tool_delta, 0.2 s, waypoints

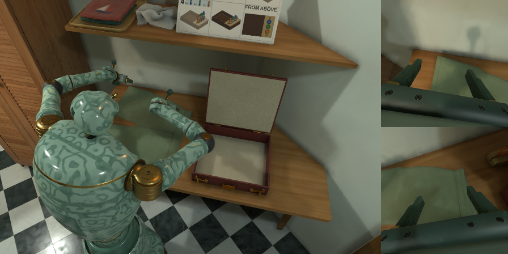R -98 1023 1045, 20 71 68, 96 0 -28, 90. L -403 1059 1331, 20 72 67, 96 1 -29, 92. Base. Camera 1184, 1 75 66, 100 -1 0

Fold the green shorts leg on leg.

R509512529501501501493 L497502513500500500494 B500500500
